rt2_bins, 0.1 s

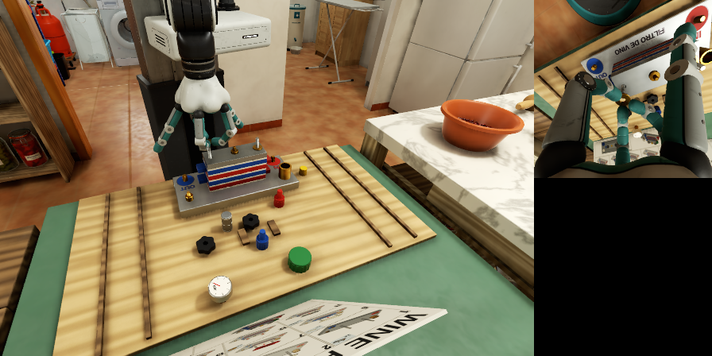R 427 -158 157, 0 0 -100, 100 -3 0, 17, tips 0 -17 132, 99 -32 141, 10 13 133, -10 13 132, -100 -33 140. Base. Camera 914 -370 481, -61 48 -63, 60 80 3

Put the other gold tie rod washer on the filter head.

0 128 128 126 128 128 126 251 128 128 128 128 128 128 128 128 128 128 128 128 128 128 128 128 128 128
